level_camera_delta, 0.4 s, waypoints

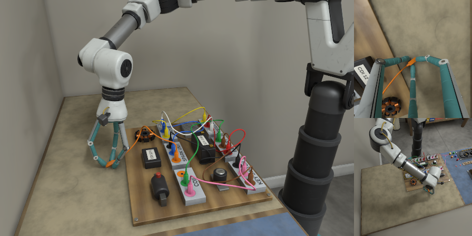R -200 470 653, -14 99 -8, -82 -7 56, 21, tips 0 -18 201, 13 8 198, -15 9 200. Base. Camera 474, 0 44 90, 100 0 0

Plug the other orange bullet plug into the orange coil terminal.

R501503501500500499479t500510499i502500501m509495499 B500500500
